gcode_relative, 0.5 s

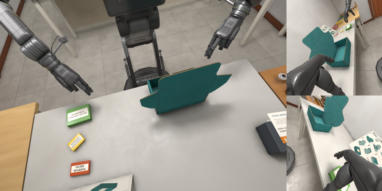R 332 -340 925, -1 0 -100, 75 66 -1, 96, tips 15 -12 123, 24 106 124, 6 107 125, -10 40 66, -22 39 59. L 321 299 948, 11 -15 -98, -57 80 -19, 96, tips 15 13 123, 23 -102 126, 6 -106 126, -10 -40 66, -21 -39 60. Base. Camera 763 -57 1467, -49 -1 -87, 20 97 -12

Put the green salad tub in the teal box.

T1 G91 G1 X51.5 Y-37.8 Z-28.6 A0.3 B-0.4 C-19.9 S96.0
